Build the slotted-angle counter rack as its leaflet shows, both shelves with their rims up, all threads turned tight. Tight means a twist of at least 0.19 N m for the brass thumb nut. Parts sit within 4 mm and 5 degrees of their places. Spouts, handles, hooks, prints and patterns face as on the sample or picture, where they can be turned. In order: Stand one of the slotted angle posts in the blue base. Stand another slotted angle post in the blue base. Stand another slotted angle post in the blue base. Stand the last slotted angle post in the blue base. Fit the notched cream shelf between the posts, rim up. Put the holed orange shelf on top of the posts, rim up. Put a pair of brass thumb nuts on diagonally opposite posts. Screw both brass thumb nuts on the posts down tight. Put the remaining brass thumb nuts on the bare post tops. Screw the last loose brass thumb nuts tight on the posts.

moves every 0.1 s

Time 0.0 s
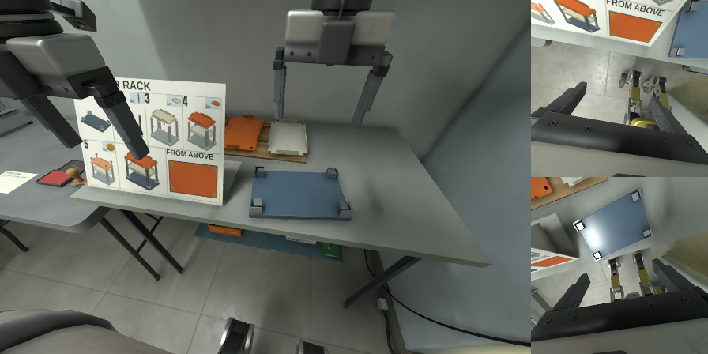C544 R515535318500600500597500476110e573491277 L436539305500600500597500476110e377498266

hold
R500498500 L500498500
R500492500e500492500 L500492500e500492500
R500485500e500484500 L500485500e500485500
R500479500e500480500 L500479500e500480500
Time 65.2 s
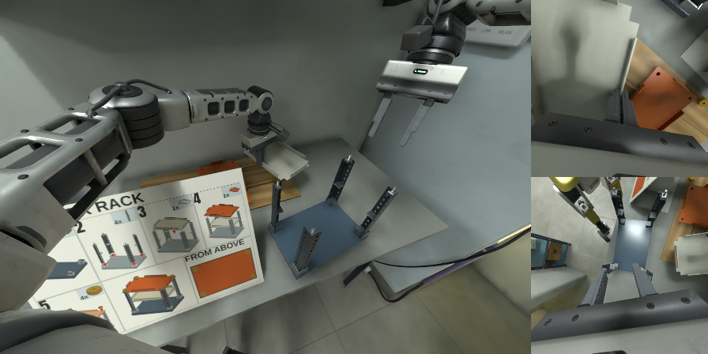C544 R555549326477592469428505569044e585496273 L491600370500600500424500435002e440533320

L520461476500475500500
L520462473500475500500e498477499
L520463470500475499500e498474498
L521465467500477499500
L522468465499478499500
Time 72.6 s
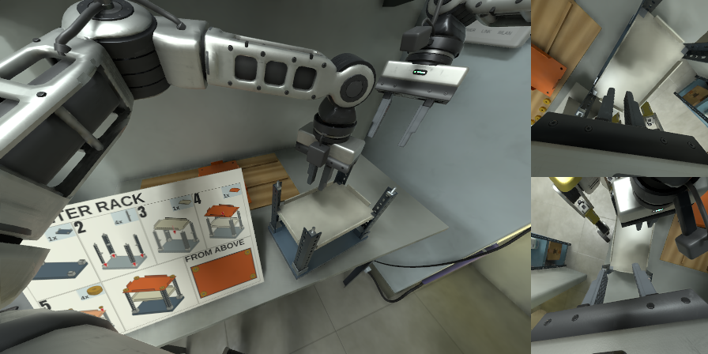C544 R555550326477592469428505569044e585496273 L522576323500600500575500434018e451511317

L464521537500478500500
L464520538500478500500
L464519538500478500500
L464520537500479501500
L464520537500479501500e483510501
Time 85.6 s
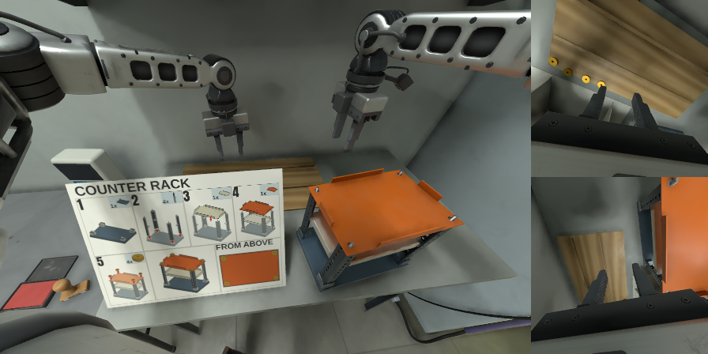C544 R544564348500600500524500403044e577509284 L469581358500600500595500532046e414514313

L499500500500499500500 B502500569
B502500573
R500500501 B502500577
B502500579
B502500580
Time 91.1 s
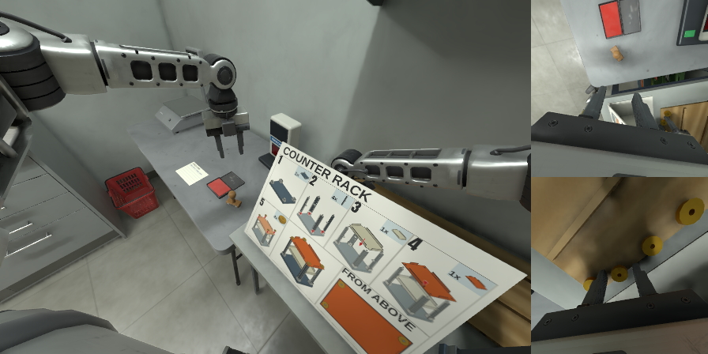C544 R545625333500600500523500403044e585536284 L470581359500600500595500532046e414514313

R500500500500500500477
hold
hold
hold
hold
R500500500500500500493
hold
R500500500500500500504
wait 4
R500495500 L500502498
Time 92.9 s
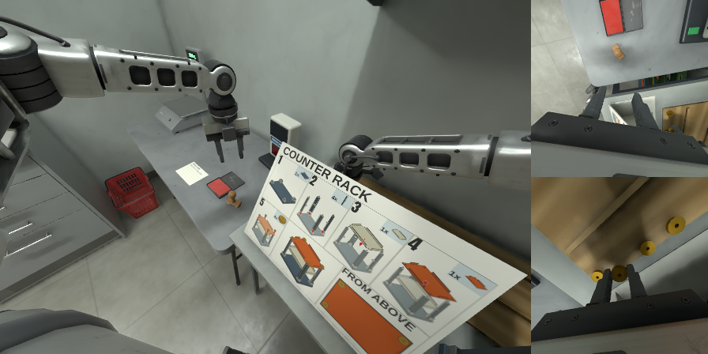C544 R547616334500600500530500405027e588530282 L470583356500600500595500531046e413515313

R530463507500478500500
R533463506500475499500e515480487
R535463504500474499500
R536463502499475500500
R537463500499475500500 L500500500
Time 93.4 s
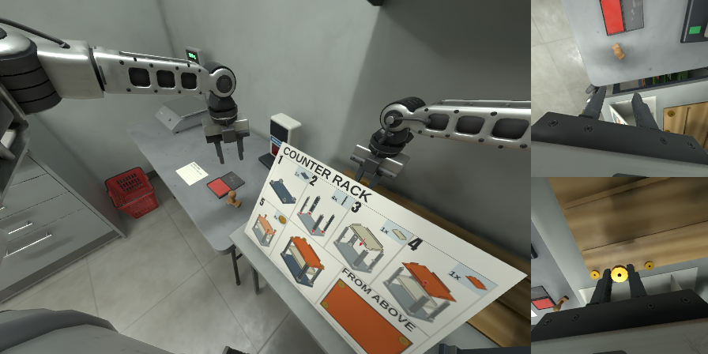C544 R567594337500600500571500429027e597521274 L470584356500600500595500531046e413515313

R536463498500476500500
R535463496500477500500
R534465496500478499500
R530467497500481499500
R526471497500484500500
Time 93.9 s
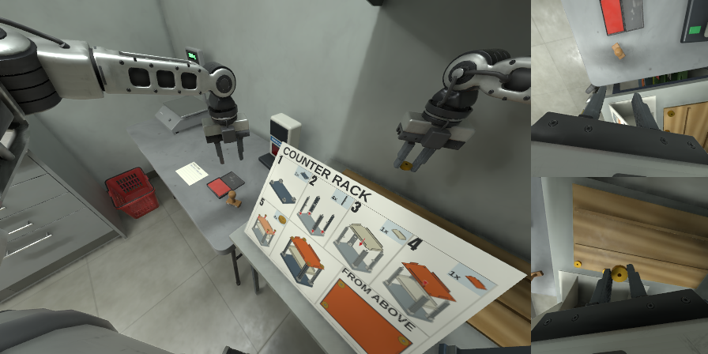C544 R584576336500600500592500461027e604515266 L469584356500600500595500532046e413515313

R519479498500488500500
R512488498500493499500
R505495499500497499500
R501498500500499500500
hold
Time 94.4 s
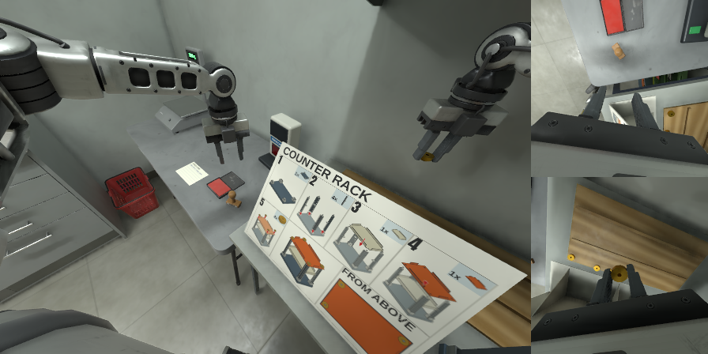C544 R591567334500600500597500476027e605513263 L469584356500600500595500532046e413515313

hold
B500500499
B501500494
B502500483
B503500470
R502500500 L501500500 B504500459
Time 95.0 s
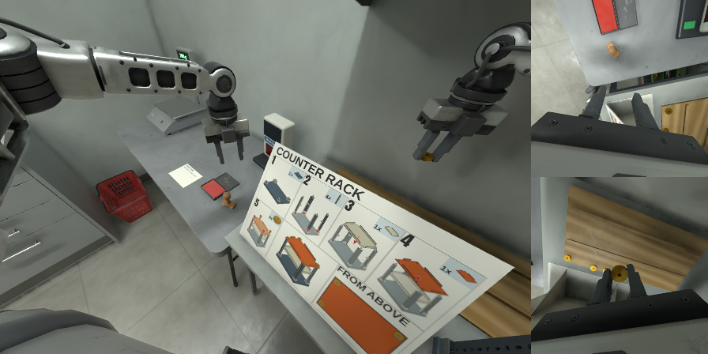C544 R591567334500600500597500476027e606513262 L470584356500600500595500531046e414515314

R502500499 B506500449
L501500500 B507500440
B507499433
R501500500 L501500500 B508499429
R501500499 B508499426
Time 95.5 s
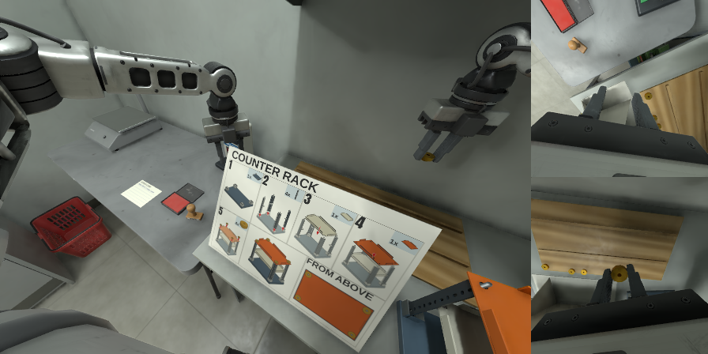C544 R592567334500600500597500476027e607513260 L470584356500600500595500531046e416515316

B508500424
L500500500 B508500425
B508500428
B508499433
B507499440
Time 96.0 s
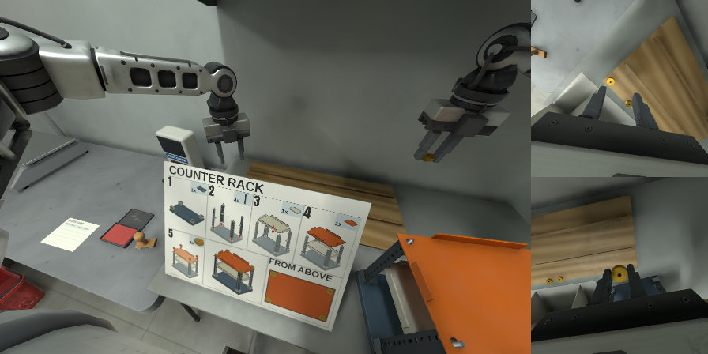C544 R592568334500600500597500476027e605513263 L470584356500600500595500532046e413515313

B506500449
R499499500 B504500459
B503500470
L499500500 B502500481
R499500501 L499500500
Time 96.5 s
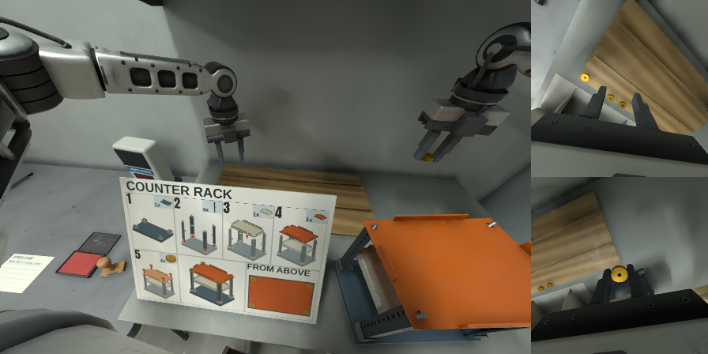C544 R592567334500600500597500476027e605513263 L470584356500600500595500532046e413515313

L498500500
hold
hold
hold
L501504497
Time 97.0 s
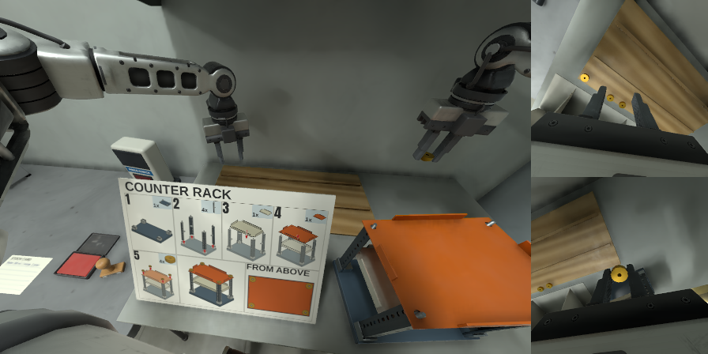C544 R591568335500600500597500476027e605513264 L469584356500600500595500531046e413515313

L502509494
L504515488
L505521482
L506526476
L506529471
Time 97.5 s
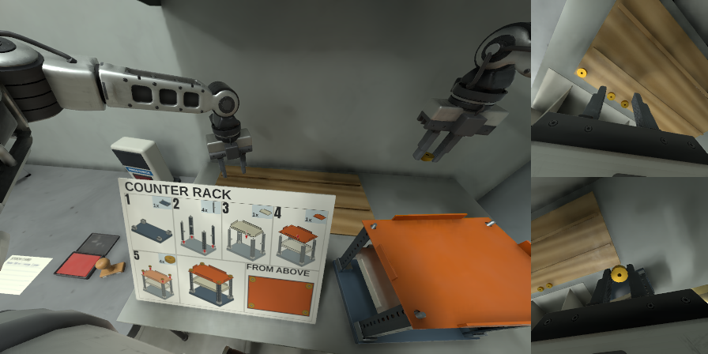C544 R591567334500600500597500476027e605513264 L472594348500600500595500532046e412518313

L506530469
L506530469e502507502
L506527472
L506523476
L504517483
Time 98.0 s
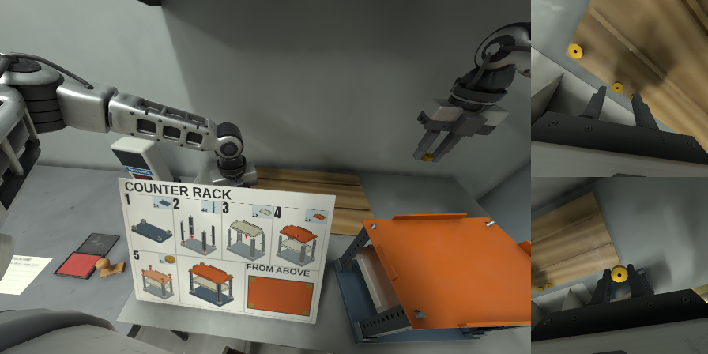C544 R591567334500600500597500476027e605513264 L474608333500600500595500532046e412523314

L503511489
L501505495500499500500
hold
L500500500
hold
L500501500
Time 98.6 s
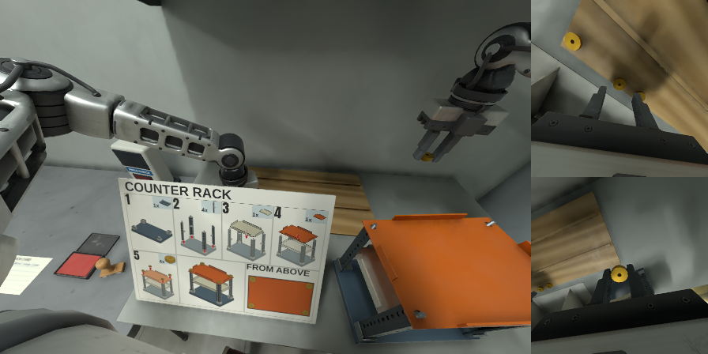C544 R591567334500600500597500476027e605513263 L475612329500600500595500532046e413524315

L500505500
L500511500
L500518500
L499523501
L499523501
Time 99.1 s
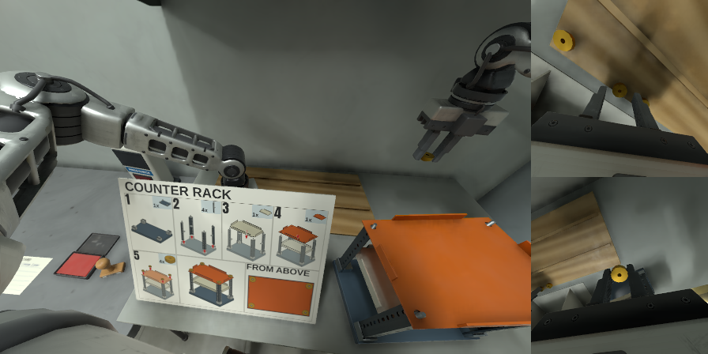C544 R591567334500600500597500476027e605513263 L475621329500600500595500532046e414528316

L500519500e508509503
L501512500e505504502
L500507500e503503501
hold
hold
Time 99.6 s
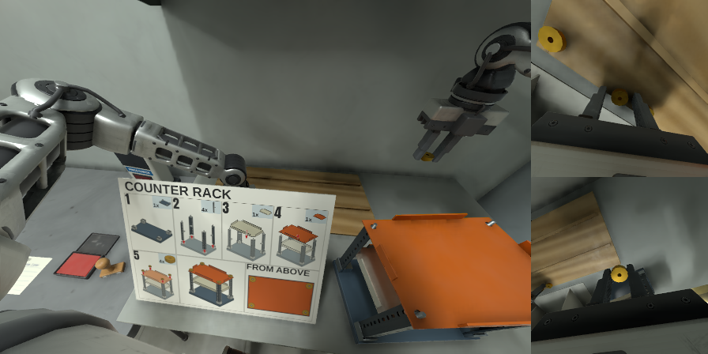C544 R591567334500600500597500476027e605513263 L475625329500600500595500532046e416531316

hold
hold
L500500500500500500475
hold
hold
hold
hold
L500500500500500500493
L500500500500500500504
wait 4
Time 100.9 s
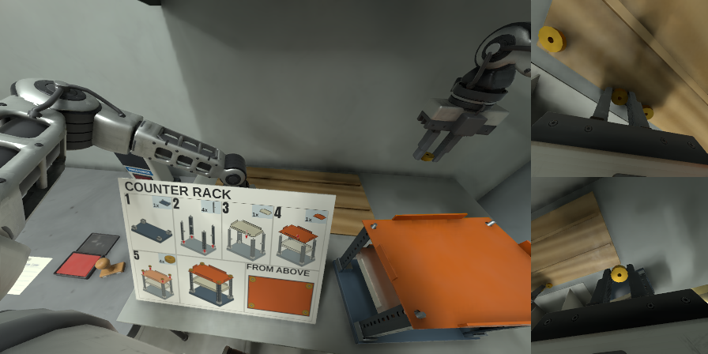C544 R591567334500600500597500476027e605513264 L475625329500600500595500532027e416531316

R499498500 L500495500
R498497499 L501489500
R498495498 L504480502500497500500
R498493498 L509472504499493500500
R498494498 L518465508499488500500
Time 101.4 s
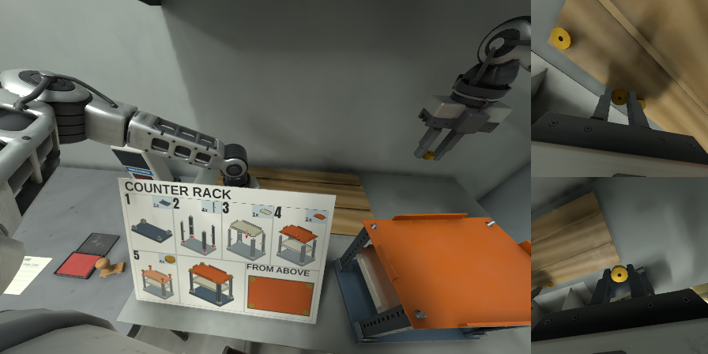C544 R591566334500600500597500476027e605512263 L477619330500600500594500535027e416527316

R498496498 L526463511500483500500e518481504
L532462514500479500500
L535462515500476500500
L536462515500475500500
L536462515500475500500
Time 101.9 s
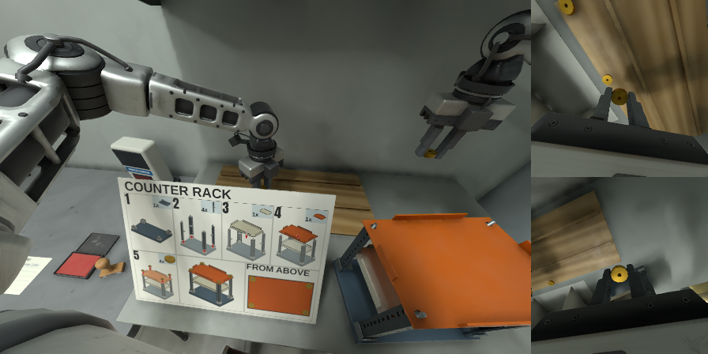C544 R590564333500600500597500476027e605512263 L495596337500600500571500571027e429518318

L536462515500476500500
L536462516501476500500e536483498
L536462516501476500500
L535462515500476500500
L533465514500477500500
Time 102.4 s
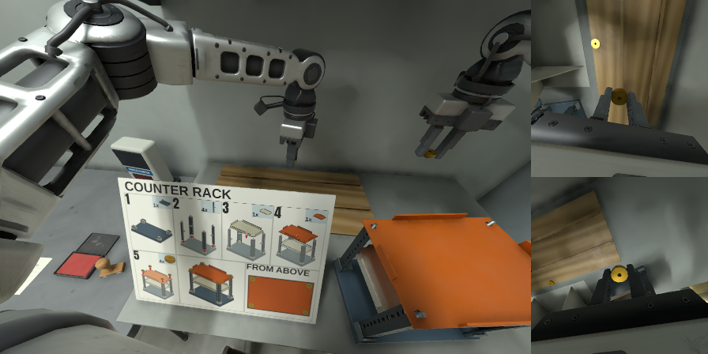C544 R590564333500600500597500476027e605512263 L514575346500600499531501595027e449511317

L530469513501480500500
L522477509501485500500
L513486506500491500500
L505494503500496500500
L501499501
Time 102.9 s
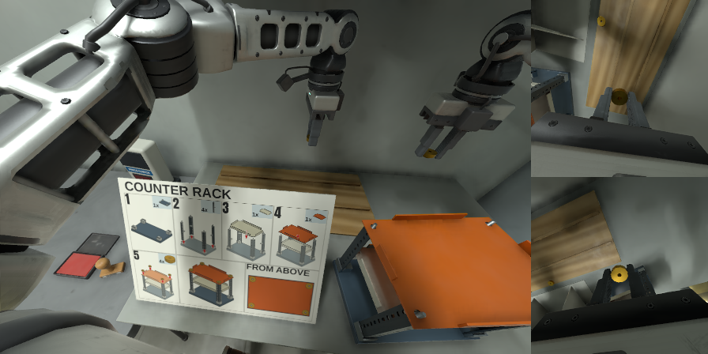C544 R590564333500600500597500476027e605512263 L525564350499600499507501600027e463509313

hold
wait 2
B499500500
B492500494
B479500483
B465501471
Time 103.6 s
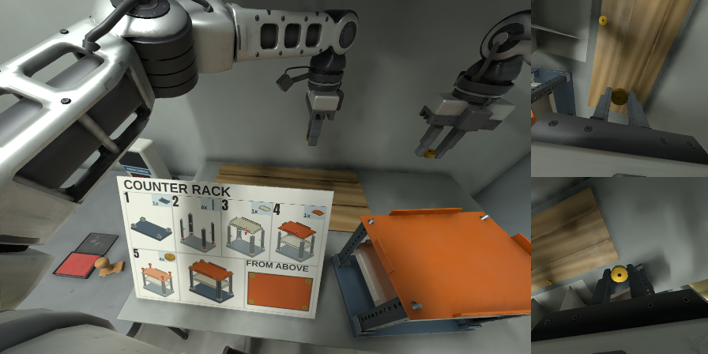C545 R590565333500600500597500476027e605512262 L525565350499600499507501600027e463509312

L502497496 B453502462
B445502456
R500499499 B442502454
B444502455
B450502459
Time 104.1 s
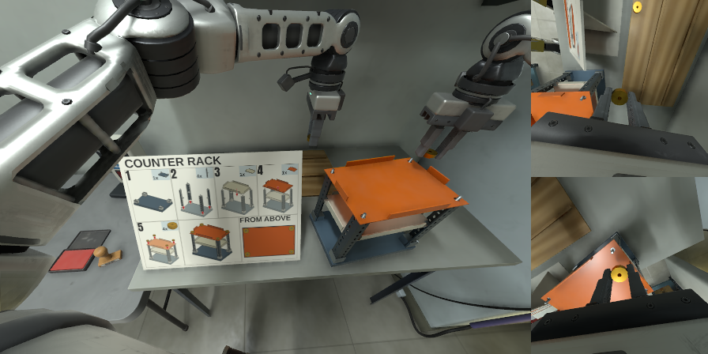C544 R590564333500600500597500476027e605512263 L525564350499600500507500600027e463509313

L499501501500500499500 B459502467
B472501477
R499501502 B487500489
R499501503 L499501503
hold
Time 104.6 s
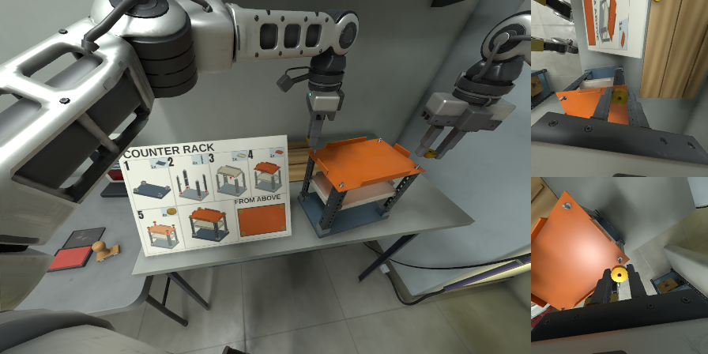C544 R590564333500600501597500476027e605512264 L525564350500600500507500600027e462509314

hold
hold
hold
hold
hold
hold
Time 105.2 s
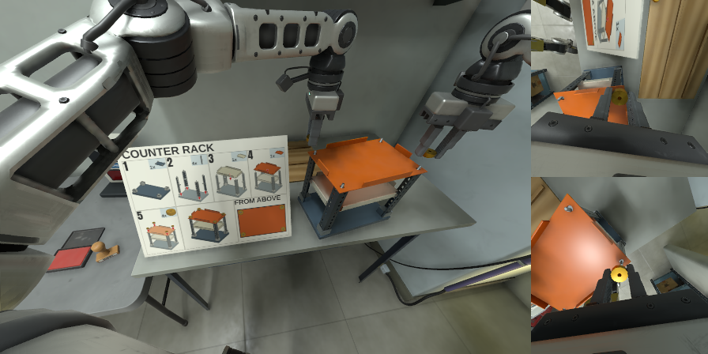C544 R590564333500600500597500476027e605512263 L525564350500600500507500600027e462509313

R498497499 L499496499
R496496499 L498492498
R498499501 L498493498
R503504503 L500498499
R506509505 L502506501
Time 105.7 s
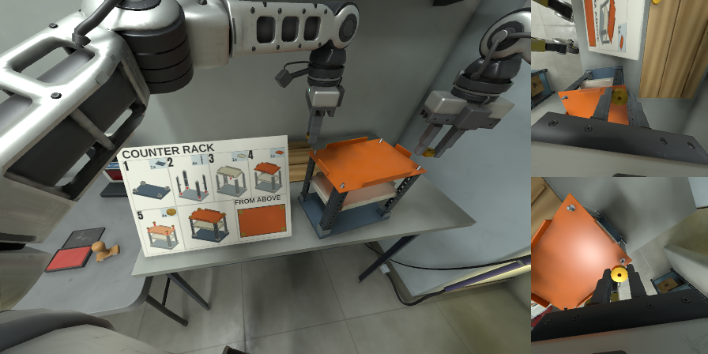C544 R590564334500600500597500476027e605512263 L524562349500600500507500600027e462508313

R507511506500499500500 L504512501
R504507504 L504512500
R501502501 L504509500
R500500500 L502505500
hold
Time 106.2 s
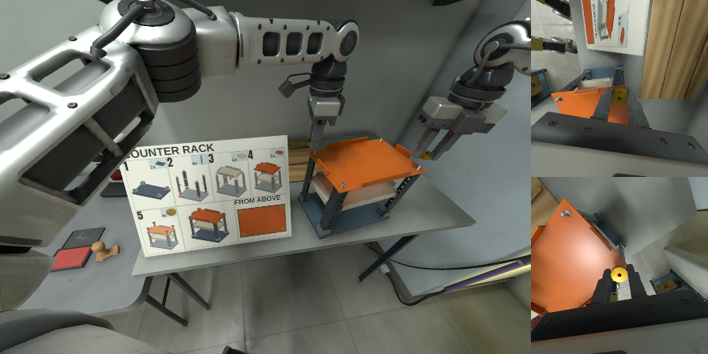C544 R591567335500600500597500477027e604513264 L526567349500600500507500600027e463511314

hold
hold
R499501498500496500500 L502501500500495500500
R499503496500492500500 L504503500500490500500
R499505494500489500500 L506505500500486500500
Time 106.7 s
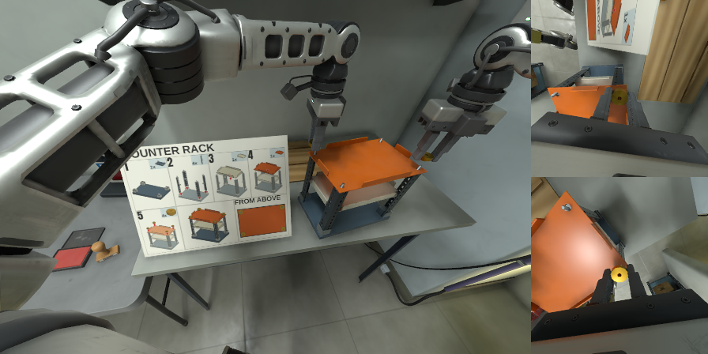C544 R591568335500600500599500483027e605514264 L527568349500600500500500600027e464511313

R499506494500488500500 L507506500500485500500
R499505496499492500500 L505506500500490500500
R499504498 L502504500500495500500
R499502500500499500500 L500502500
hold
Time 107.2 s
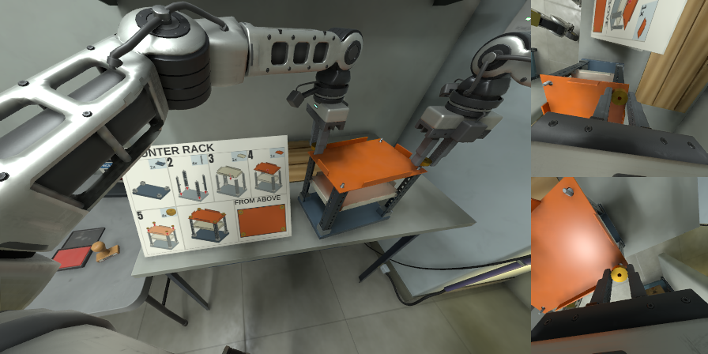C544 R591570333500600500600500495027e606515263 L529570349500600500484500599027e467513313

hold
R500501500 L500501500
R500503500 L500503500
R501505499 L500505500
R501506500 L500506500
R500506500 L500506500
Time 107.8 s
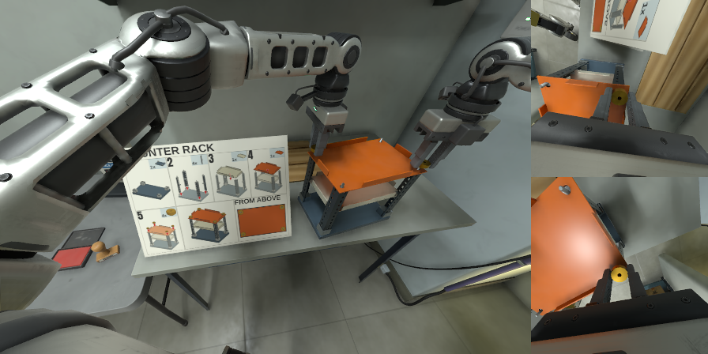C544 R591572333500600500600500495027e607516262 L529572349500600500484500599027e466514313

R500506500 L500506500
hold
L500502500
hold
hold
R500502500500513500506 L500502500500513500506e501499500
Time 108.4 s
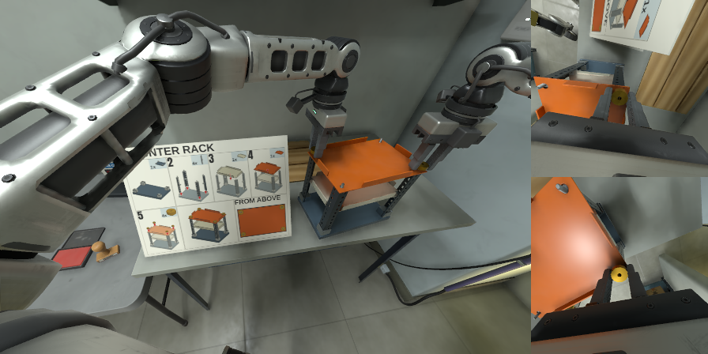C544 R591573333500600500600500495027e607516263 L529573349500600500484500599027e467514314

R500502500500527500500 L500502500500527500500
R500502500500539500500 L500502500500539500500
R500502500500548500500e499495500 L500502500500548500500
R500502500500552500500 L500502500500553500500
R500502500500553500500 L500502500500554500500e500502501
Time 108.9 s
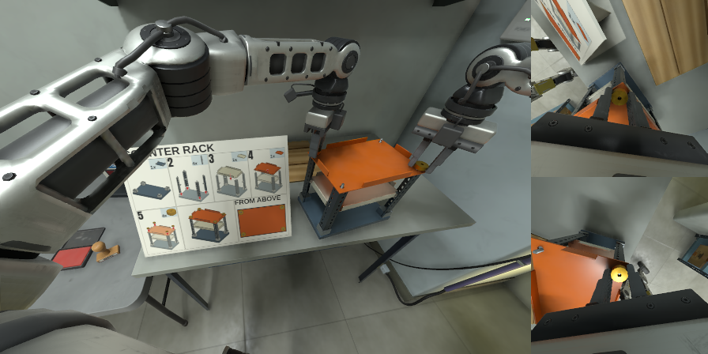C544 R591573333500600500570500429027e607515262 L529573349500600500555500583027e466516314

R500502500500554500500 L500502500500554501500
R500502500500554500500 L501502500500554501500
R500502500500553500500e498495501 L500502500500554500500
R500501500500553501500 L500502500500554500500
R500501500500554501500 L500502501500554500500e501502501
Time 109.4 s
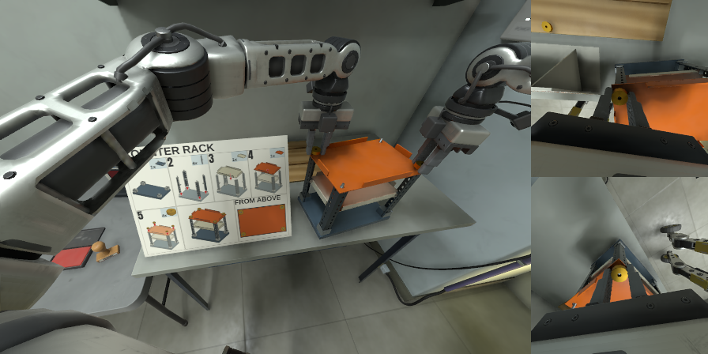C544 R591573333500600501468501405027e606513262 L529573349500600501599500487027e466518315

R501501500499553500500 L500502500500554501500
R500501500499553500500 L500502500500554501500
R500501500500553500500e498494500 L500502500499554500500
R500501500500553500500 L500502500500554500500
R500501500500553500500 L500502500500554501500e500501499
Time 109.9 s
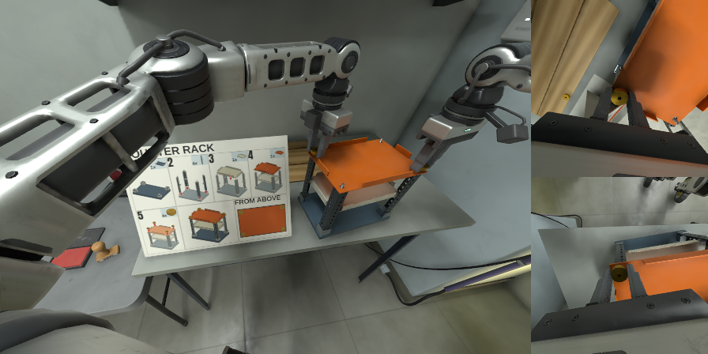C544 R591573333500600500403500477027e605510263 L529573349500600500542500409027e465519315

R500501501500553500500 L500502500500554501500
R500501501500553500500e497494501 L500502500500554501500
R500501500500553500500 L500502501500553500500
R500501500500552500500 L500502501500553500500
R500501500500552500500 L500501500500554500500e501502501
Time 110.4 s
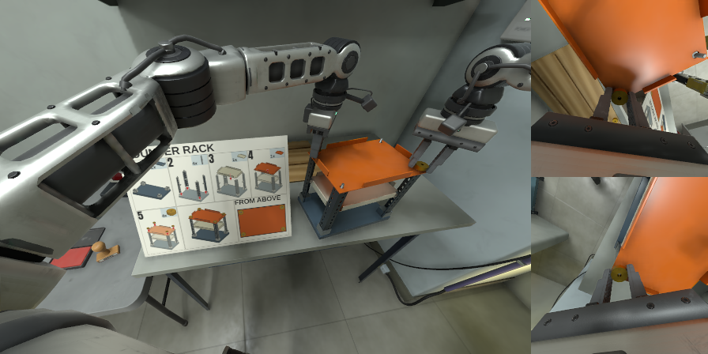C544 R591573333500600500421500561027e604508263 L529573349500600500455500411027e466521315

R500501500500553500500e500500500 L500501500500554500500
R500501500500553500500 L500501500500554500500
R500501500500553500500 L500501500500554500500
R500501500500553500500e500501500 L500501500500553500500
R500501500500553500500 L500501500500553500500e500500500
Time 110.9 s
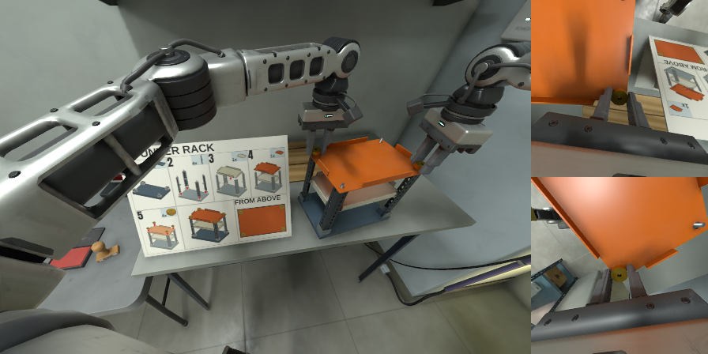C544 R591573333500600500519500598027e604507263 L529573349500600500400500501027e465522315

R501501500500553500500 L500501500500553501500
R500501500500551500500 L500501500500552500500
R500501501500543500500 L500501501500543500500
R500501501500532500500 L500501500500532500500
R500501500500518500500 L500501500500518500500e500498500
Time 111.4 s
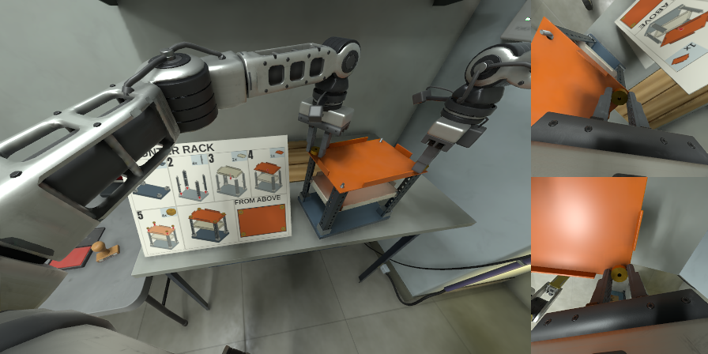C544 R591573333500600500581500559027e602505263 L529573349500600500428500569027e466523315

hold
hold
hold
R500501500500487500510 L500501500500487500510
R500501500500472500500 L500501500500472500500
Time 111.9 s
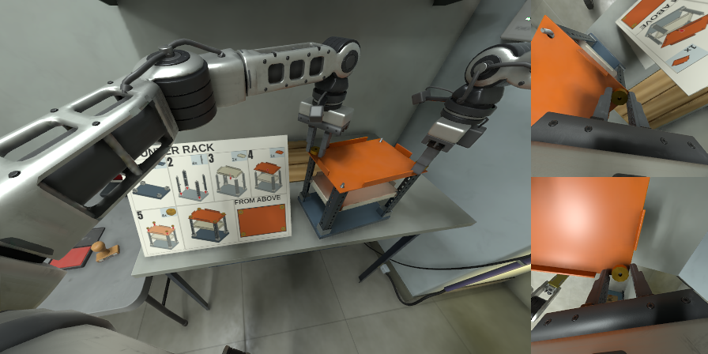C544 R591573333501600500580500561037e603505263 L529573349500600500426500568027e465522315

R501500501500458500500 L500501500500458500500
R500500501500448500500 L500500500500448500500e501497500
R500500500500444500500 L500500500500444500500
R500500500500443500500 L500500500500443500500
R500500500500443500500 L501500500500443500500e501498499
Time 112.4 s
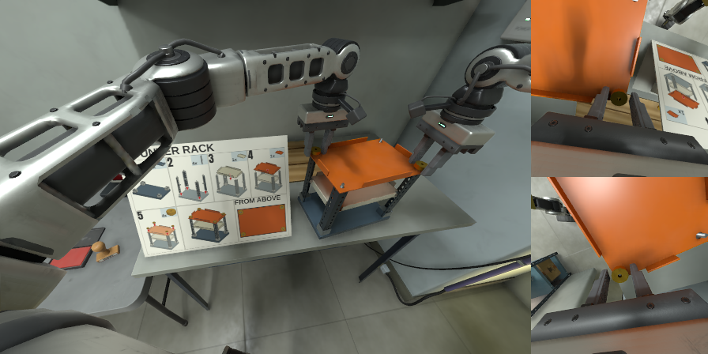C544 R591574333500600500486500599037e604509263 L529574349500600500405500469037e465522315

R500500500500443500500 L500500500500443500500
R500500500500443500500 L500500500500443500500
R501500500500443499500 L500500500500443500500e501496499
R501500500500443499500e501502500 L500500500500443500500
R500500500500444500500 L500499500500443500500
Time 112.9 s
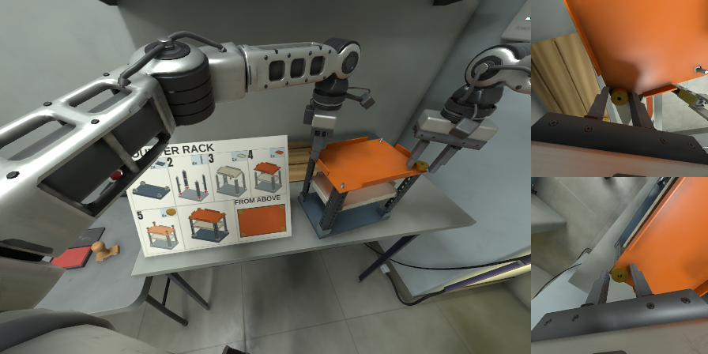C544 R591574333501600500406501535037e605512263 L529574349500600500482500402037e465520315

R500500500500444500500 L500500500500443500500
R500501500500443500500 L500501500500443500500
R500501500500443500500 L500500500500443500500e501497499
R500500500500443500500 L500500500500443500500
R500499500500443500500e500501501 L500500500500443499500e501495500
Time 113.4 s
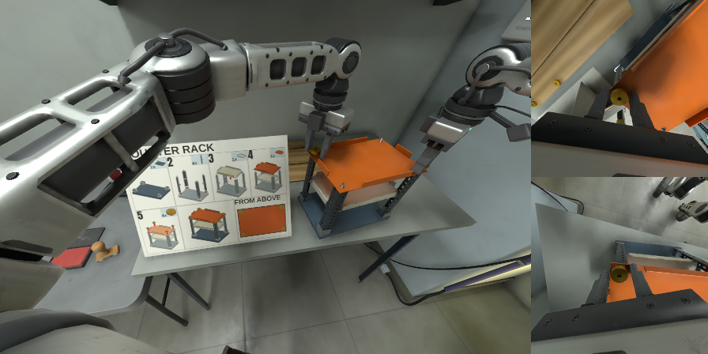C544 R591574333500600500425500434037e606515262 L529574349500600500578500438037e466519315

R500500500499443500500 L500500500500443499500
R500500500500443500500 L499500500500443500500
R500501500500443500500 L500500500500443500500
R500500500500443500500 L500500500500443500500e501496499
R500500500500444500500 L500500500500443500500
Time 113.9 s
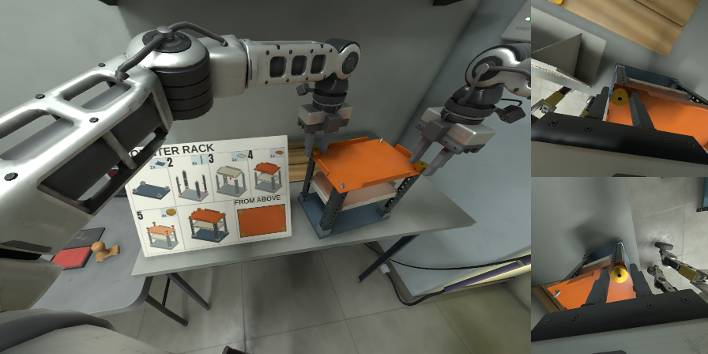C544 R591574333500600500522500403037e607517263 L529574349500600500592500540037e466517314

R500500500500444500500 L500500500500443500500e502494498
R500500500500443500500e500500500 L500500500500443500500
R500500500500443500500 L500500500500443500500
R500500500500445500500 L500500500500445499500
R500500500500454499500 L500500500501454500500
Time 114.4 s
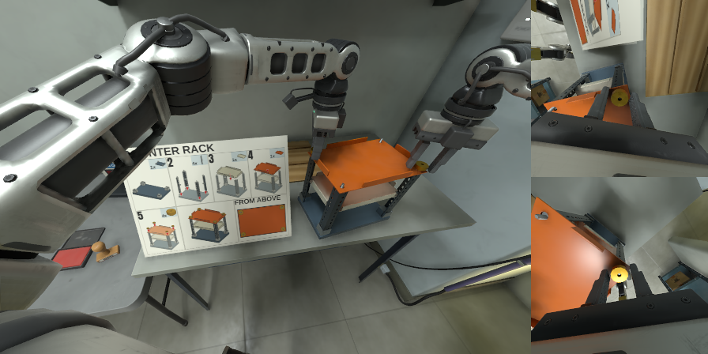C544 R591574333500600500595500470037e607518263 L529574349500600500511500599037e466515314

R500500500500466500500 L500500500500466500500
R500500500500481500500 L500500500500481500500
hold
R500500500500499500500 L500500500
R500500500
hold
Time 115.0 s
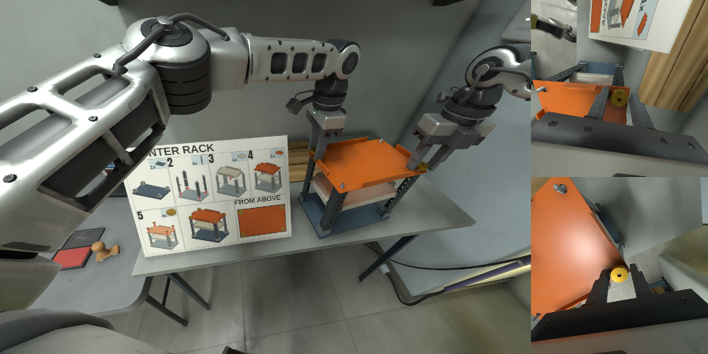C544 R591574333500600500600500494037e607519263 L529574349500600500487500599037e466515314

R500500500500502500487 L500500500500502500487
R500500500500512500500 L500500500500512500500
R500500500500525500500 L500500500500525500500e500500500
R500500500500538500500 L500500500500538500500
R500500500500548500500e499494499 L500500500500548500500
